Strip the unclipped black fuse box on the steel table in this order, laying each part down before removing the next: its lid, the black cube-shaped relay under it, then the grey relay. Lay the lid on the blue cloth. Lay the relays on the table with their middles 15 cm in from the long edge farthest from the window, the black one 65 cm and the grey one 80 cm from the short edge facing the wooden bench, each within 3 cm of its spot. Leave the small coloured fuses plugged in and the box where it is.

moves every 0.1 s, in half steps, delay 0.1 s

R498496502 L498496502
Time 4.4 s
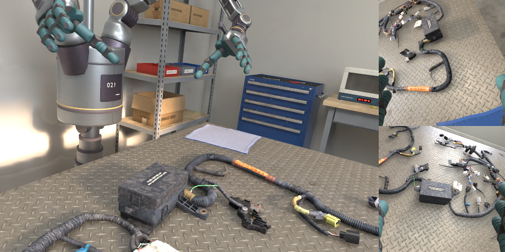C516 R425511485570552451459474413202t500381732i537616735m500616735r463616735e333365567 L537524583470561427427535559202t500620732i537383734m500383734r463383734e496396695

Li500497499r500497499
Li500483493r500483493
Li500472487r500472487
Li500463478r500463478
hold
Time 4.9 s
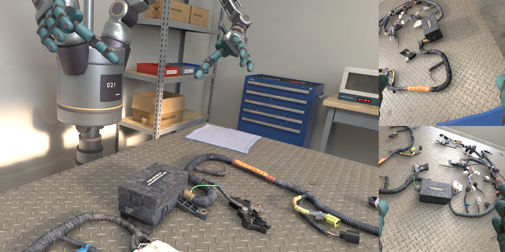C516 R424511485570552451459474413202t500381732i537616735m500616735r463616735e333365567 L537524583470561427427535559202t500620732i537362725m500383734r463362725e496396695

Li500480485r500480485
hold
hold
Li500499499r500499499
Ri500504499r500504499
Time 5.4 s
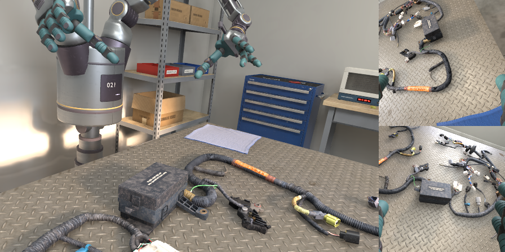C516 R424511485570552451459474413202t500381732i537616735m500616735r463616735e333365567 L537524583470561427427535559202t500620732i537336707m500383734r463336707e496396695

Ri500517493r500517493
Ri500528487r500528487 Li500498498r500498498
Ri500537478r500537478
Ri500527482r500527482
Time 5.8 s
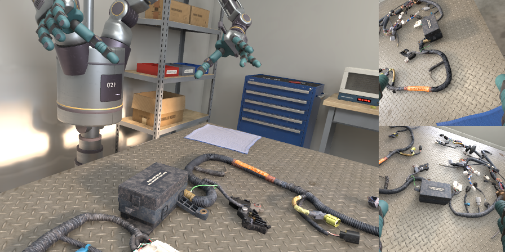C516 R424511485570552451459474413202t500381732i537632729m500616735r463632729e333365567 L537524583470561427427535559202t500619732i537338709m500383734r463338709e496396695

Ri500519485r500519485
Ri500510491r500510491
Ri500506495r500506495
Li500498498m500501500r500498498
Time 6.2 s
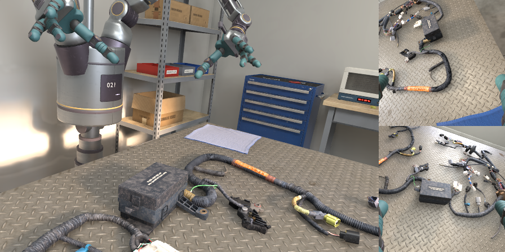C516 R424511485570552451459474413202t500380732i537661709m500616735r463661709e333365567 L537524583470561427427535559202t500619732i537338709m500383734r463338709e496396695

L495500493t500494500m500506500
L491504479500498502500t500488500m500512500
L482510458502496502500t500489500m500512500
L475516439503492504500t500491500m500511500
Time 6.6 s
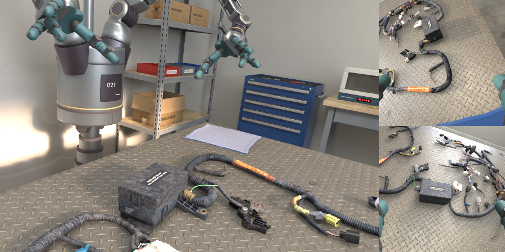C516 R424511485570552451459474413202t500381732i537664706m500616735r463664706e333365567 L536524581470561427427534559195t500613732i537339710m500390735r463339710e496396694

L466520418503490504500t500493500m500511500
L463526406505490503500t500494500m500511500
L458528399505490503500t500494499m500511499
L459528397505488503500t500493499m500504500
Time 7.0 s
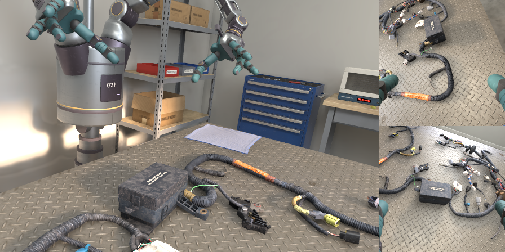C516 R425511485570552451459474413202t500381732i537664706m500616735r463664706e333365567 L531529565471562427422530556170t500603733i537339710m500405735r463339710e497399686

L459528397505486503500t500492499m500504500e498522428
L459526397505486503500t500491500e495524424
L459526395505488503500t500499501i500498498m500510501r500498498e493526424
L459528397503488504500t500486502i500501501m500530500r500501501e493530424
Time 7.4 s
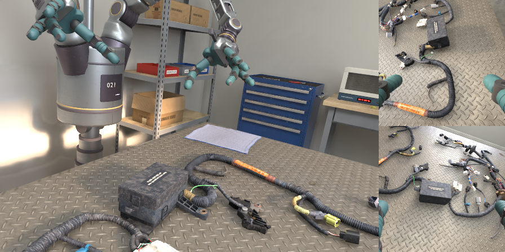C516 R425511485570552451459474413202t500381732i537664706m500616735r463664706e333365567 L523536544474564427417524551155t500594732i537339710m500411735r463339710e497403672

L459528397503488504500t500498500i500496496m500499500r500496496e491534422
L459528397503486504500t500498499e487534423
L461526394503486504500
L459526397504486501500i500494495r500494495
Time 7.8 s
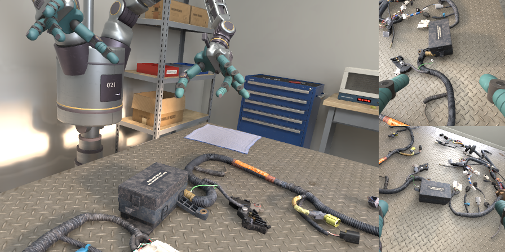C516 R424511485570552451459474413202t500381732i537664706m500616735r463664706e333365567 L515543522477565428413519545142t500589733i537340710m500419735r463340710e495409655

L461526396504486501500
L461526396503486504500i500496496r500496496
L461528396503488504500
L461528394502488502500
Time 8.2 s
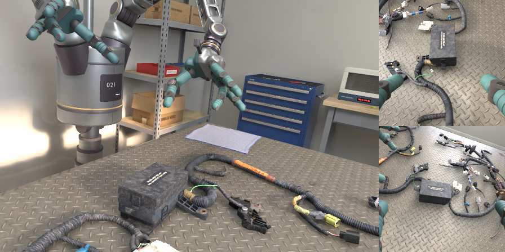C516 R424511485570552451459474413202t500381732i537664706m500616735r463664706e333365567 L508549500480567429409514539149t500590732i537335706m500413735r463335706e489416638

L459526393502486502500
L459526395502486502500e441556411
L459526397500486502500e435560412
L461526394500486502500e429568413
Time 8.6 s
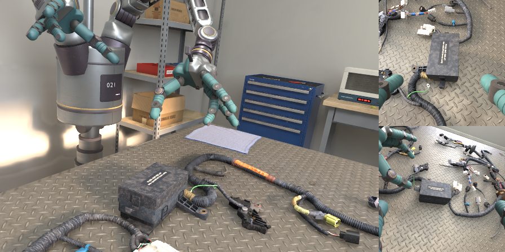C516 R424511485570552451459474413202t500381732i537664706m500616735r463664706e333365567 L500556479482569430406508532149t500590732i537335706m500412735r463335706e478426619

L463524398500486502500e430574419
L464522404500486502500e433578429
L470520419500488500500e444576443
L477514435498490500500
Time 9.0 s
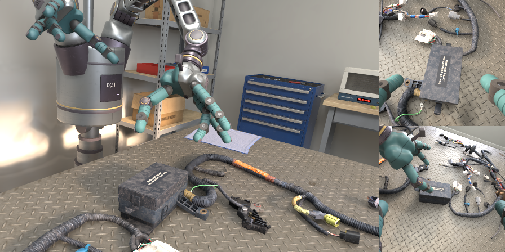C516 R424511485570552451459474413202t500381732i537664706m500616735r463664706e333365567 L493562458484571431403503526149t500590732i537335706m500412735r463335706e463440602

L486506460498492498500
L494498483
hold
L501492504
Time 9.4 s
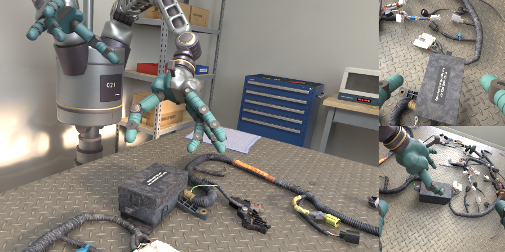C516 R424511485570552451459474413202t500381732i537664706m500616735r463664706e333365567 L489565448487572431402503521149t500590732i537335706m500412735r463335706e456449596

hold
hold
hold
L501494506
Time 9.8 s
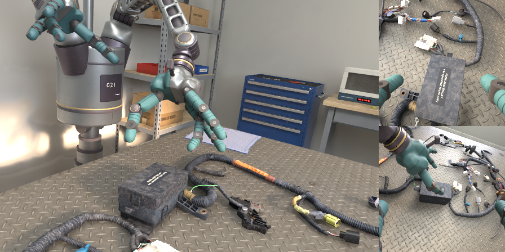C516 R424511485570552451459474413202t500381732i537664706m500616735r463664706e333365567 L489565448488571431402504521149t500590732i537335706m500412735r463335706e456448597

L501492508
hold
hold
hold
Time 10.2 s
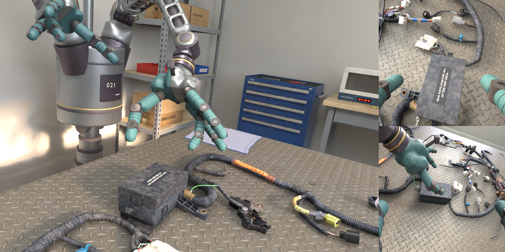C516 R425511485570552452459474413202t500381732i537664706m500616735r463664706e333365567 L490564448488571430402504520149t500590732i537335706m500412735r463335706e457448597

hold
R499502504e503510490 L499502504e499520496
R499518504e503526490 L499516504e499536496
R499536504e505542489 L499536504e499552496
R500546502e504552487 L499548504e499562496
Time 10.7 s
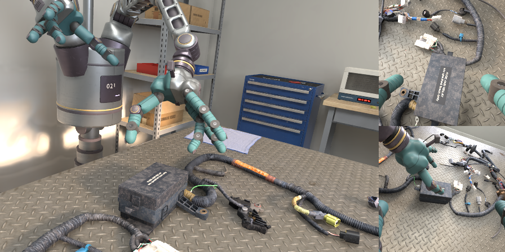C516 R424514486570552452459474413202t500381732i537664706m500616735r463664706e333367567 L490567448488571431402504521149t500590732i537335706m500412735r463335706e457449597

R500544502e504552487 L500546502e499562496
R498536502e501546496 L501534504e500554498
R499520504e500532500 L499518504e498540498
Le497522496
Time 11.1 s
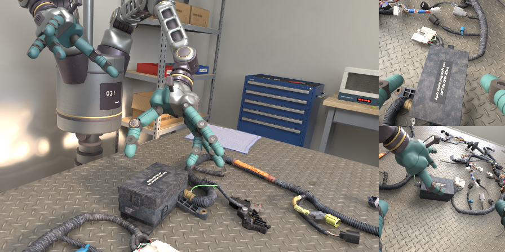C516 R425523485570552452459474413202t500381732i537664706m500616735r463664706e334376566 L490577448488571431402504521149t500590732i537335706m500412735r463335706e457459597

R499494504
hold
hold
hold
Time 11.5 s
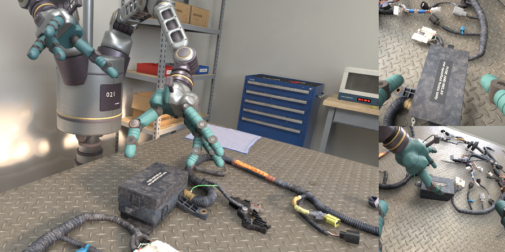C516 R424523485570552451459474413202t500381732i537664706m500616735r463664706e333378567 L490577448488571430402504521149t500590732i537335706m500412735r463335706e457460597

L499510496t500497500m500502500
L500524488t500495500m500504500
L499542480500502500500m500504500
L501548476m500505500
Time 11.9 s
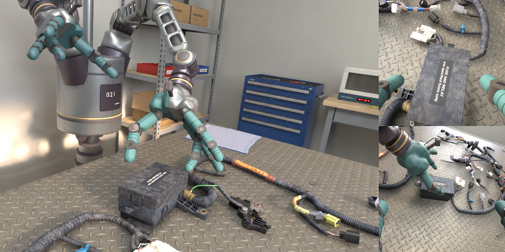C516 R424523485570552451459474413202t500381732i537664706m500616735r463664706e333378567 L490580446488571431402503521144t500587732i537335706m500415735r463335706e456464596

L498550484t500498500m500505500
L499544494t500498500
L500534500t500497500
L501528504t500501500m500501500
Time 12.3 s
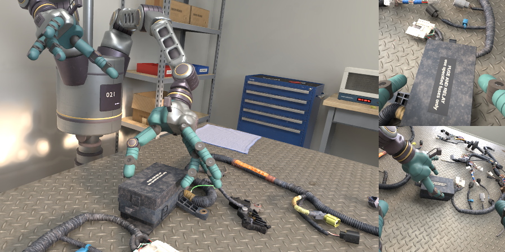C516 R424523485570552451459474413202t500381732i537664706m500616735r463664706e333378567 L490591443487572431403503522137t500585732i537335706m500420735r463335706e456480594

L501516504t500495500i500504503m500511500r500504503
Lt500499500i500500501m500501500r500500501
Lt500493500i500502502m500508500r500502502
Lt500499500i500498498m500495500r500498498
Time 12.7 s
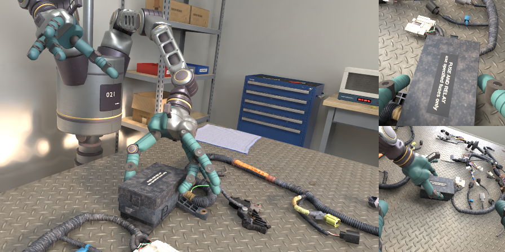C516 R424523485570552451459474413202t500381732i537664706m500616735r463664706e333378567 L490594443487571431402503522130t500583732i537337707m500425735r463337707e456484594

Li500499499r500499499
L499496504
hold
L497496505
L497494505
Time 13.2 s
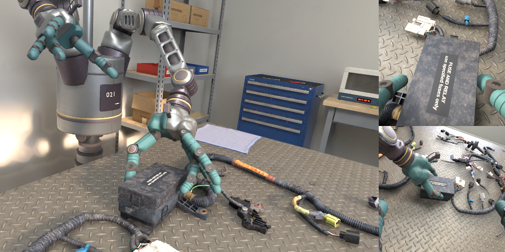C516 R424523485570552451459474413202t500381732i537664706m500616735r463664706e333378567 L490594443487571431402503521132t500581732i537336706m500421735r463336706e456483594

hold
hold
hold
Lt500496500m500502500
Lt500491500m500508500
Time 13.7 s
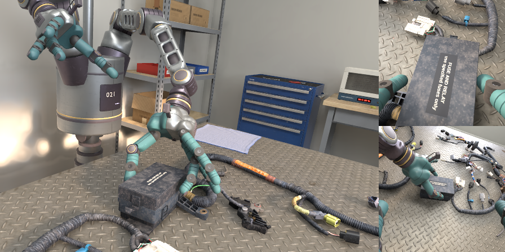C516 R424523485570552451459474413202t500381732i537664706m500616735r463664706e333378567 L489594443487571431402504521132t500581732i537336706m500421735r463336706e456483594

Lt500488500m500512500
Lm500512500
Lt500502500i500501501m500501500r500501501
Lt500499500i500506506m500504500r500506506
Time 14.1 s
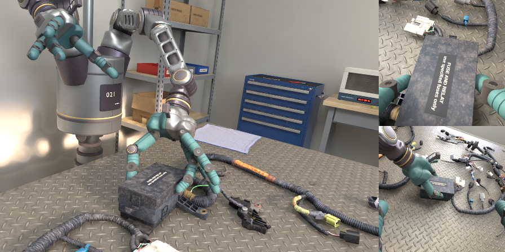C516 R424523485570552451459474413202t500381732i537664706m500616735r463664706e333378567 L489594443487571431402503522114t500574732i537336706m500432735r463336706e456483594

Lt500493500i500510508m500512499r500510508
Lt500488500i500510508m500518499r500510508
Li500510508m500515499r500510508
Lt500481499i500510507m500521498r500510507
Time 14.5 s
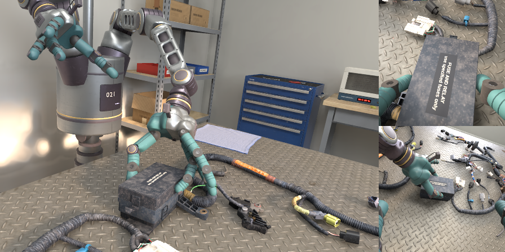C516 R424523485570552451459474413202t500381732i537664706m500616735r463664706e333378567 L489594443487571431402503522112t500575732i537346715m500435735r463346715e456483594

L499494504i500511507m500521497r500511507
L499488504i500511507r500511507
L501482504i500511507m500522497r500511507
L501474504i500511506r500511506
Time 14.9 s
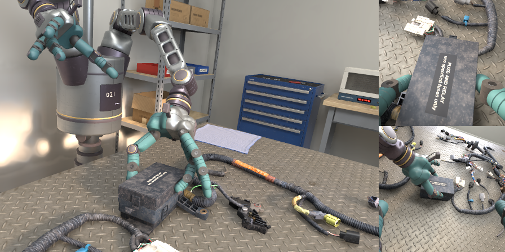C516 R424524485570552451459474413202t500381732i537664706m500616735r463664706e333378567 L489594443487571431402503522111t500574732i537359723m500435735r463359723e456483594

L501464504498500500500i500511506r500511506
L499452504i500509504r500509504
L499446504i500508504r500508504
L499440506
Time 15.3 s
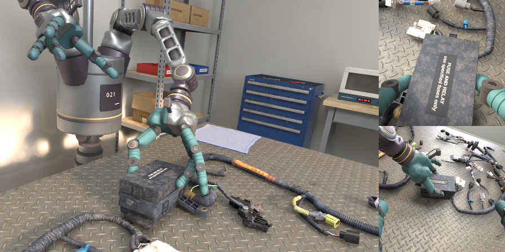C516 R425523485570552452459474413202t500381732i537664706m500616735r463664706e333378567 L489588442487570430402504521111t500574732i537371730m500435734r463371730e456479594

L499458508
L499476504
hold
hold
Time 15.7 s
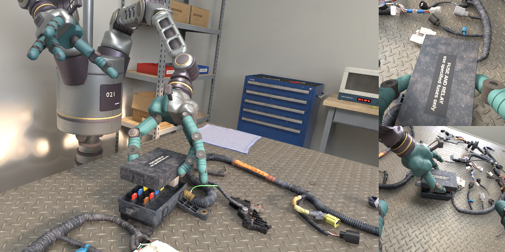C516 R424523485570552451459474413202t500381732i537664706m500616735r463664706e333378567 L489581443487571430402504521111t500573732i537375732m500434734r463375732e456471595

hold
hold
R506506501504500497500t500506500m500495500 L507488523e505488503
R512518496510502497500t500511500m500489500 L516484544e512460512
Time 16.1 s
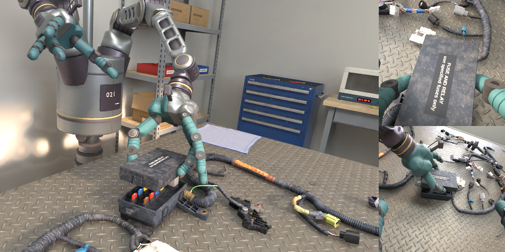C516 R424523485570552452459474413202t500381732i537664706m500616735r463664706e333378567 L489582443487571430402503522111t500573732i537375732m500434734r463375732e456472594

R515528494514502496500t500511500m500489500 L526476567e532434528
R517530494513504494500t500510499m500489499 L530472583
R517532494513504494500t500507500m500489500 L538470598
R518532496514502496500t500506500m500489500 L539472606
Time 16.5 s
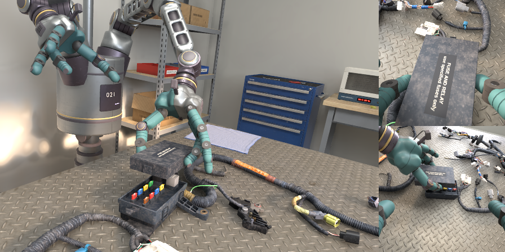C516 R428530484572554455457484411178t500394732i537664706m500601735r463664706e336381561 L494578456489570429402505521111t500573732i537375732m500434734r463375732e462457601

R517532494516502498500t500506500m500488500 L540480610502500502500
R519532493516502500500t500507500m500489500 L542488609
R521532493514502502500t500508500m500489500 L542496611502500502500e555462563
R523534495514502502500t500508500m500488500 L542502611502498502500
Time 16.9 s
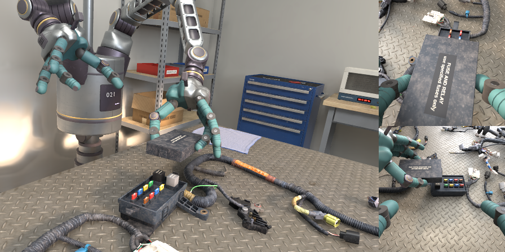C516 R432538482572558461456495411157t500402732i537664706m500587735r463664706e338386552 L502575477490570429402506519111t500573732i537375732m500434734r463375732e476442616

R523532495515500504500t500508499m500488500 L540504610
R523534495513500506500t500508499m500488500 L540506612500498502500
R521532493511500509500t500509499m500488500 L540506612500498502500
R523534495511500509500t500509500m500488500 L540506612500498502500
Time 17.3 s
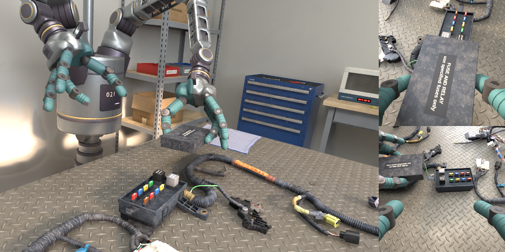C516 R437546480570563468456503410133t500411732i537664706m500573735r463664706e342390546 L510576499493570429402507516111t500573732i537375732m500434734r463375732e490436634

R523532491510498511500t500510500m500488500 L540506610500498502500e543494575
R525534490508496511500t500511500m500488500 L538508610500498502500e539496577
R525532490504496512500t500511500m500488500 L538508610500498502500e540500583
R525532490502496512500t500510500m500488500 L538508612500498502500e539504587
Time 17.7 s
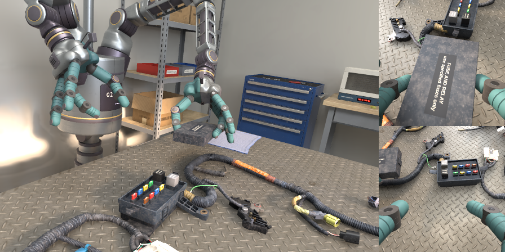C516 R442554478566570474457507410107t500423732i537664706m500558735r463664706e345394540 L518577520496570429401508513111t500573732i537375732m500434734r463375732e503436656

R527530490500496514500t500510500m500488500 L538506612500496502500e533506588
R527530488498494514500t500511500m500488500 L536510612500496502500e526506585
R527530488498494512500t500512500m500488500 L536508610498498500500e520504584
R528526486496494513500t500512500m500488500 L538510610498498500500
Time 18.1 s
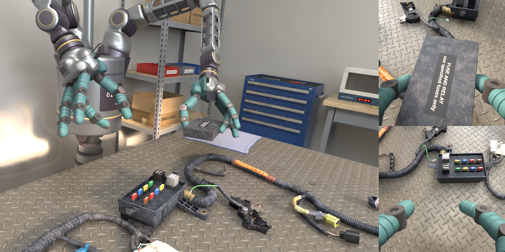C516 R448562476561576477461503408081t500434732i537664706m500544735r463664706e350399534 L526579542499570429401508510111t500573732i537375732m500434734r463375732e512438679

R531524488494494513500t500512500m500495500 L536510610498496500500
R535516487492494513500t500512500m500495500 L536508610
R538510487491494511500t500512500m500496500 L536510612500496500500
R540508484491494509500t500512500 L535508608500496500500
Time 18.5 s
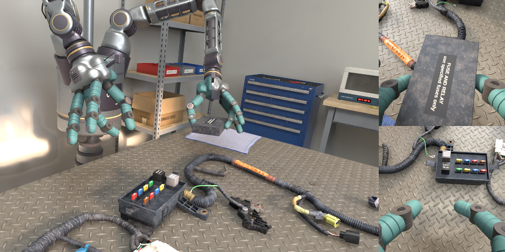C516 R455568473555580478466497406059t500448732i537664706m500535735r463664706e357404530 L534581564501570428401509508111t500573732i537375732m500434734r463375732e515440700

R540510482495496507500t500512500 L535508608500496500500e490478544
R540510480t500512500 L537506608500496500500
R538510481498500500500t500508498i500496503m500487496r500496503e531528479 L538508610500496500500
R538512483t500501500i500500501m500499500r500500501e534530483 L535512608500496500500
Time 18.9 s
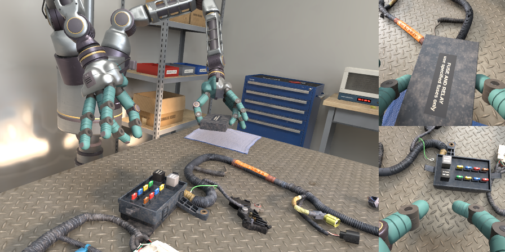C516 R463571469552582477469494405042t500462732i537664706m500532735r463664706e363408527 L542582585504569428401510504111t500573732i537375732m500434734r463375732e513437714

R540512482t500502500m500498500 L537520606
R540512482t500502501m500506502 L537528604500498500500
R539512478m500504501 L536538596500498500500
R540512480 L531550591
